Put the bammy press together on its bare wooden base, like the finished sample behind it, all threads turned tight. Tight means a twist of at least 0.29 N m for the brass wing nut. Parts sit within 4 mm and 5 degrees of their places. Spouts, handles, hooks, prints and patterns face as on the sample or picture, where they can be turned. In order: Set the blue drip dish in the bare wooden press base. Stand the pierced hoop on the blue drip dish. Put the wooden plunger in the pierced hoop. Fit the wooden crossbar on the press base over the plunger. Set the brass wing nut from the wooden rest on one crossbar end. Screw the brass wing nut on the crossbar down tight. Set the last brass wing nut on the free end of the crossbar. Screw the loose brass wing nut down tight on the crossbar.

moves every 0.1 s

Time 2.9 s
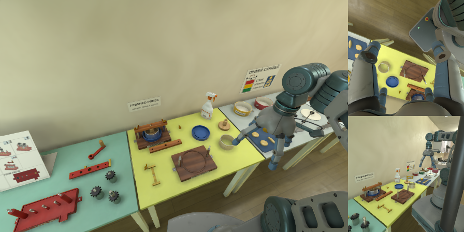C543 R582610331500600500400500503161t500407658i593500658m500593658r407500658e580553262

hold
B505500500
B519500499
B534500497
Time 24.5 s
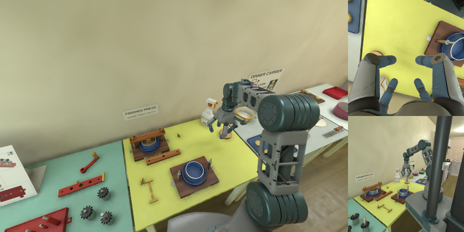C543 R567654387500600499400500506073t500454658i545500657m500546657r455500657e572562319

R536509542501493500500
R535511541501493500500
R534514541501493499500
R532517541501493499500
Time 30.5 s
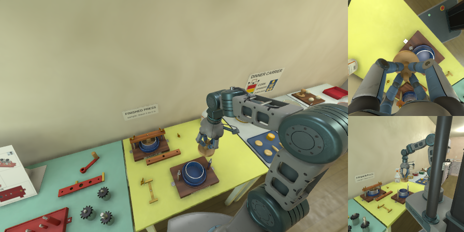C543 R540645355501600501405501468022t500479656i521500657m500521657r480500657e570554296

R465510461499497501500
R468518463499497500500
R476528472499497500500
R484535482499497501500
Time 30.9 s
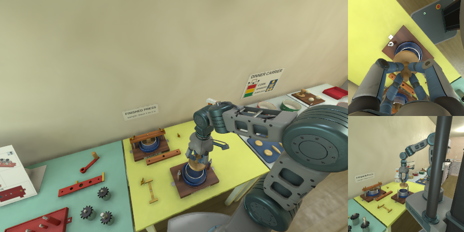C543 R529654342501600500407501464022t500479656i521500657m500521657r480500657e569553292

R493531491499498501500
R498522497
R500511500
R500504501t500508496i485499492m500483491r516499492
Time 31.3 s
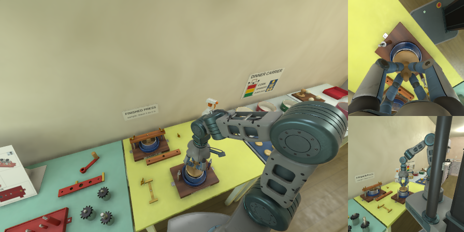C543 R527663340500600500407500463022t500479656i521500657m500521657r480500657e565554296

hold
hold
hold
R500502500
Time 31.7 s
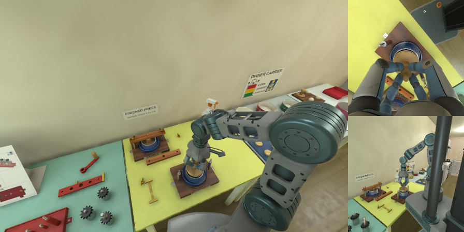C543 R527663340500600500407500463022t500479656i521500656m500520657r480500657e565554296

R500504500
R500505500
R500505500
R500505500
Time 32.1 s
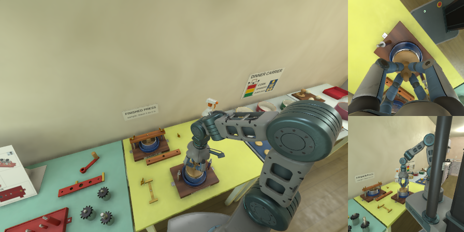C543 R527665340500600500407500463022t500479656i521500656m500520657r480500657e564554298

R500506500
R500509500
R500511500
R500513500
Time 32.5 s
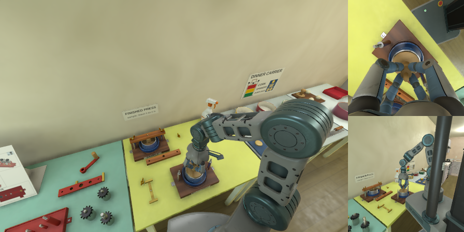C543 R527669340500600500407500463022t500479656i521500656m500520657r480500657e562555300

R500513500
R500513500
R500512500
R500510499i485499493r516499492
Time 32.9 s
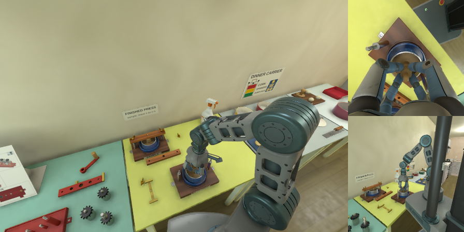C543 R527675340500600500407500463022t500479656i521500656m500520657r480500657e559556303

R500507500i485499493r516499492
R500504500i485499493r516499492
Rt500508497i485499493r516499492
Ri485499493r516499492
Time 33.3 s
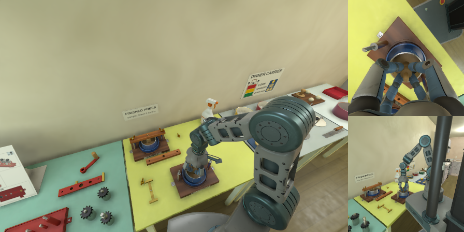C543 R527676340500600500407500463022t500479656i521500656m500520657r480500657e558557304

Ri485499493r516499492
Ri485499493r516499492
Rt500504498i492499496m500491495r508499496
Rt500500499i501500500m500499500r501500500
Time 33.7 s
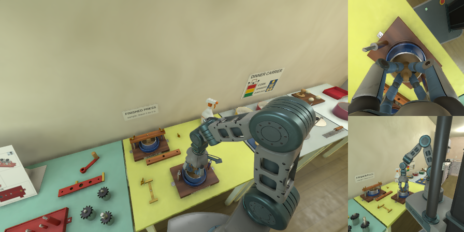C543 R527676340500600500407500463023t500479656i521500657m500521657r479500657e558557304

Rt500498500i502500500m500502500r498500500
Rt500496500i504500500m500504500r496500500
Rt500494501i505500500m500507500r493500500
Rt500493501i506500500m500507500r493500500
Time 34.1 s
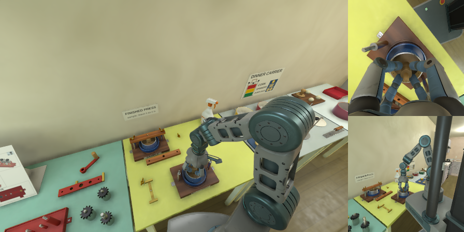C543 R527676340500600500407500463033t500474657i526500657m500526657r475500657e558557304

Rt500496501
Ri502500501
hold
hold
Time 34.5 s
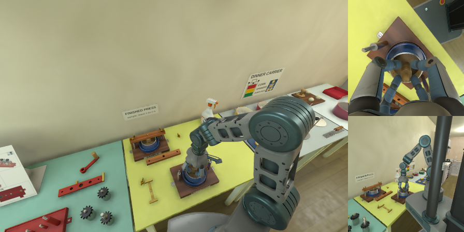C543 R527676340500600500407500463040t500471657i529500658m500530657r471500657e558557304

R500489500
R499477501500499500500t500493500i507500500m500506500r494500500
R495466503500496500500t500481500i519500499m500518500r482500500
R489462507500491500500t500477500i524500499m500523500r477500500
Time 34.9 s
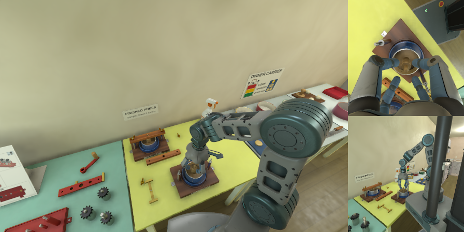C543 R526666341500600500409500459060t500460658i539500658m500539657r462500657e562555300

R477471516500486500500i519500500
R466484523500482500500r489500500
R459495527500480499500m500504500
R458501528500480499500
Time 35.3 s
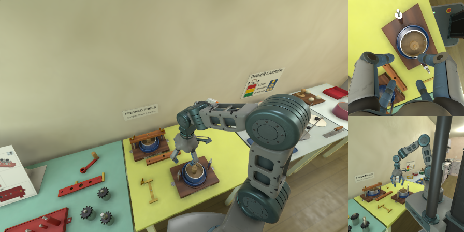C543 R512660350500600500422500437087t500447657i553500658m500553657r447500657e556556305

R459506527500480500500e468513528
R460509527500481501500e469517528
R461512526501481501500
R462516526501481501500
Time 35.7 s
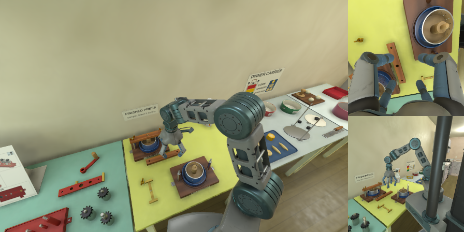C543 R495664361500600499443500418087t500447657i553500658m500553657r447500657e541562317

R464522523501481500500
R470526520501483500500
R481525513501489501500
R492522506
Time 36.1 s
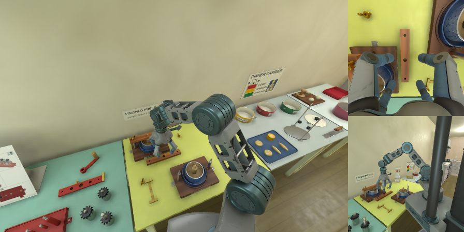C543 R484674368500600499461500408087t500447657i553500658m500553657r447500657e529570326

R499513502
hold
hold
hold
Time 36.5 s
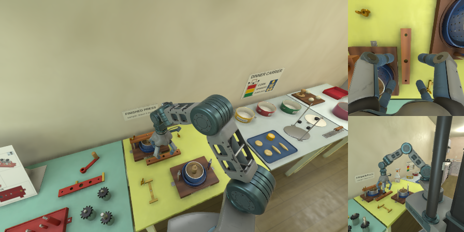C543 R484676369500600500460500408087t500447657i553500658m500553657r447500657e528571327

hold
R501508498t500505500i495500500m500495500r510500500
R501516496
R502521496t500505500i495500500m500495500r505500500
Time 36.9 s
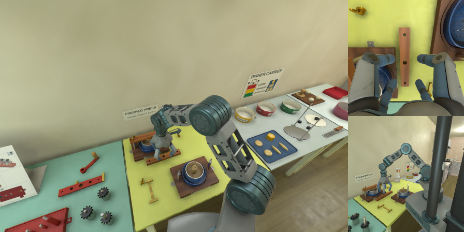C543 R484681367500600500460500408080t500451657i550500658m500549657r454500657e527572328

R502522497t500505500i495500500m500495500r504500500
R502523497t500505500i495500500m500495500
R501522498t500501500i499500500m500499500r501500500
R500517499t500505499i491500498m500491498r509500498
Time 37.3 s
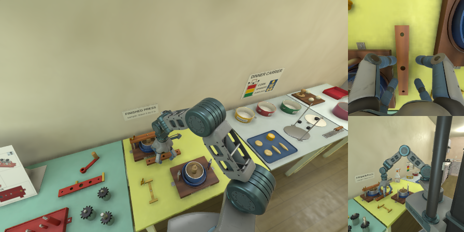C543 R485690366500600500460500408072t500455657i546500658m500546657r456500657e524576330

R500511499t500501500i498500500m500499500r501500500
R501505497t500508498i488500497m500489497r511500497
R503501494t500499501i501500501m500501501r497500501
R504500491r496500501
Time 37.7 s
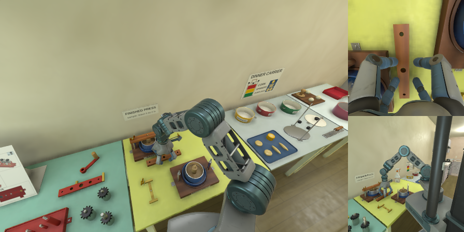C543 R485692365500600500460500408062t500459657i539500657m500540656r461500656e524577330

R504500490i505500501
R503500491
R503500492t500499500
R502500495m500501500
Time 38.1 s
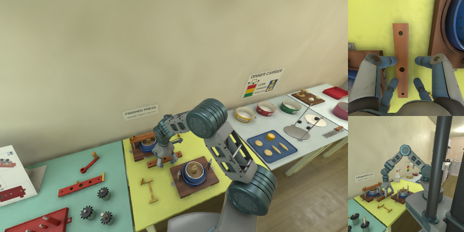C543 R487692361500600500460500408067t500457658i543500657m500543658r457500657e525575328

Rt500499500
hold
hold
R500501503
